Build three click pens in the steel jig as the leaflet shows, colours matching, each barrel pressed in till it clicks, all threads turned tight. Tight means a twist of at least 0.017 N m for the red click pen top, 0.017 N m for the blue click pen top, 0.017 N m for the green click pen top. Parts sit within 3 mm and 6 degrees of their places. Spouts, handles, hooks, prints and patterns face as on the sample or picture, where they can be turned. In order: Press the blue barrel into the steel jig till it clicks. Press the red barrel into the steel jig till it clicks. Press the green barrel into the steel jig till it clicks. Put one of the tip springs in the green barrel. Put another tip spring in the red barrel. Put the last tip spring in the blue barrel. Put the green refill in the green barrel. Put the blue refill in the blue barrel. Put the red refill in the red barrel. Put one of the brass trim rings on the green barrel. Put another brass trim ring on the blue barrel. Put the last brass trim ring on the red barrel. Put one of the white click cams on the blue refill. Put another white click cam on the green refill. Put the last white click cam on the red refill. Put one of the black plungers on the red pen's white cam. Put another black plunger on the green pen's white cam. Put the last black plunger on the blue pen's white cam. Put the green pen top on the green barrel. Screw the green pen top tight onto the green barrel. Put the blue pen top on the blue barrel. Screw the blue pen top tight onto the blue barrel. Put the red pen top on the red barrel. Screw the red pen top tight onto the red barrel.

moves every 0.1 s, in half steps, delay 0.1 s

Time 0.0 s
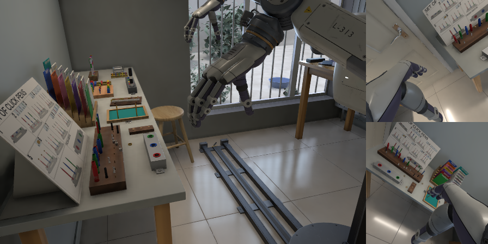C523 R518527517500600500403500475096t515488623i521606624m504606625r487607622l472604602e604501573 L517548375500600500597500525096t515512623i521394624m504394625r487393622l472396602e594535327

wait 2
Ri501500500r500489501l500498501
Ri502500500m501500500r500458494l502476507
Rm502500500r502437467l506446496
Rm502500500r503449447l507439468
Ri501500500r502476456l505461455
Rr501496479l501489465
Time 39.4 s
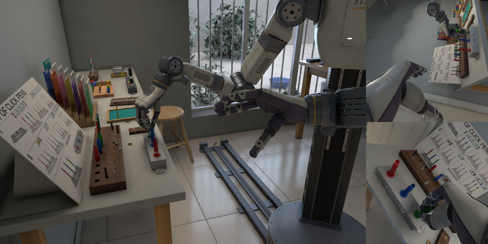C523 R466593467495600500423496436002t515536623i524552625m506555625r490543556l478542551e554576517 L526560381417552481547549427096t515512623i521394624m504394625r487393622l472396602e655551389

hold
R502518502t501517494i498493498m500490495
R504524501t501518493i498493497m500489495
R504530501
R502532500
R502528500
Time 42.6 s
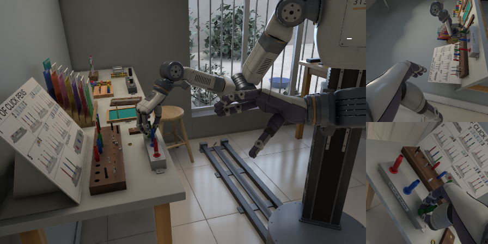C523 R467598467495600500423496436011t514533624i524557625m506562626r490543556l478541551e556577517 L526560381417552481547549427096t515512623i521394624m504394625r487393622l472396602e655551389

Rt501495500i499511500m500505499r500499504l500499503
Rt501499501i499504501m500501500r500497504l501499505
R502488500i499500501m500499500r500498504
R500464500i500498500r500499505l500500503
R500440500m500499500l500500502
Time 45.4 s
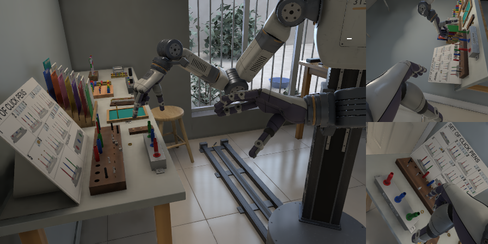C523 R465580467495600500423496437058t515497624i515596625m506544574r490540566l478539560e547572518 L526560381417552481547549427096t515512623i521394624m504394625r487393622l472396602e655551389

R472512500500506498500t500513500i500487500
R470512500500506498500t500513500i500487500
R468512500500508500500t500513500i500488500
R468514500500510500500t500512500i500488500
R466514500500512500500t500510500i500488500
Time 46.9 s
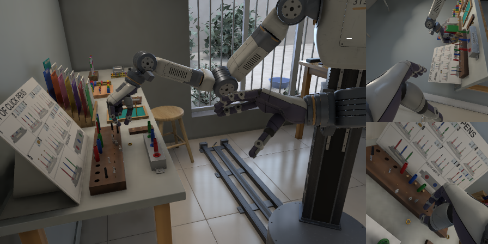C523 R441590467500600500408500460000t516535623i516557624m506543572r490540564l479539558e535567508 L526560381417552481547549427096t515512623i521394624m504394625r487393622l472396602e655551389

R472512500500508500500t499496501i499505502m500500502
R472510500500506500500t500504499i500498499m500500499r500500499l500500499
R476512501500506500500t500499501i500503501m500500501r500500501l501500500
R480510501t500499501r500500501l501500500
R482510500i499504501m500500501r500500501l500500501
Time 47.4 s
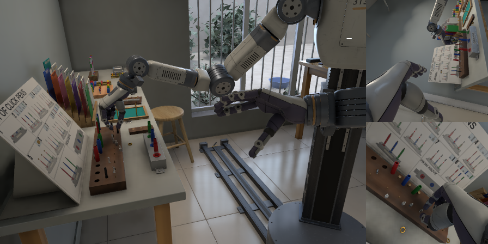C523 R435593467500600500406500465002t515534624i516559625m506543574r490540566l479539559e532565505 L526560381417552481547549427096t515512623i521394624m504394625r487393622l472396602e655551389

R482510500
R488508500
hold
R500502500
R500500500
hold
R500504500
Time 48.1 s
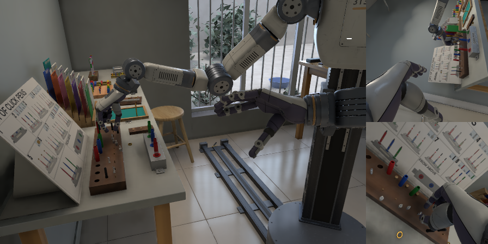C523 R432594467500600500406500466005t515532625i515562625m506543575r490540566l478539560e530564504 L526560381417552481547549427096t515512623i521394624m504394625r487393622l472396602e655551389

R500514500500502500500
R500526502
R498526500
R500520500
R500508500
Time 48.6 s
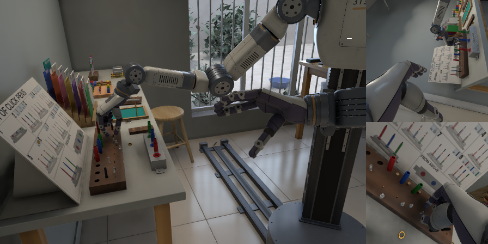C523 R432599467500600500406500466005t515532625i515562625m506543575r490540566l478539560e531565503 L526560381417552481547549427096t515512623i521394624m504394625r487393622l472396602e655551389

hold
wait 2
R498500500
hold
hold
R500500502
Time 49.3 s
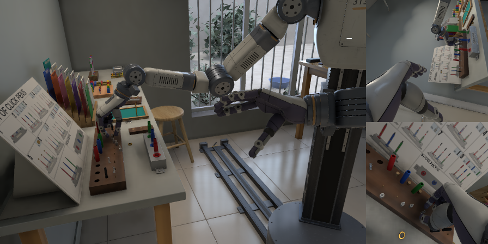C523 R432599467500600500406500466005t515532625i515562625m506543575r490540566l478539560e531565503 L526560381417552481547549427096t515512623i521394624m504394625r487393622l472396602e655551389

hold
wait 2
Rt500506500i501495500
hold
Ri501495500
Rt500505499i500496499m500500499r500500499l500500499
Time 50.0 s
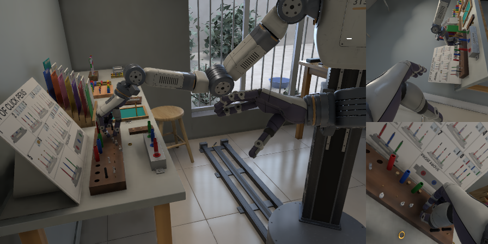C523 R432599467500600500406500466000t515537625i516557625m506543575r490540566l478539560e531565503 L526560381417552481547549427096t515512623i521394624m504394625r487393622l472396602e655551389

R500492500t500501500i500499500r500500499
R502474500500496500500r500501500
R508456499500488500500t500499500r500500501l501500500
R520442499500478500500
R536446499500470500500m500500501
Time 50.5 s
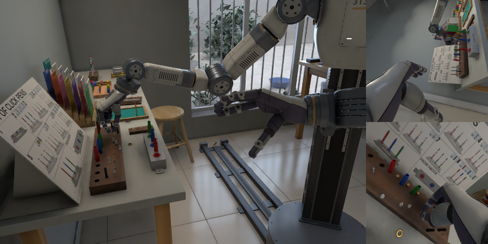C523 R434592467500600500409500459000t515537625i516557626m506543574r490540566l479539559e530563505 L526560381417552481547549427096t515512623i521394624m504394625r487393622l472396602e655551389

R548456500500464500500
R554474499500464498500
R556484499500464498500
R556490499500464498500
R558490499500464500500
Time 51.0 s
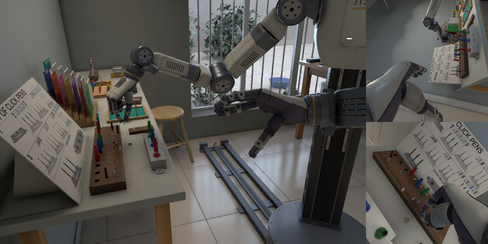C523 R447585467500600500425500433000t515537625i516556626m506543575r490540567l479539559e534565513 L526560381417552481547549427096t515512623i521394624m504394625r487393622l472396602e655551389

R562490498500464500500
R568488499500464498500
R568490499500470498500e528514517
R560490498500482498500
R544494498500492498500
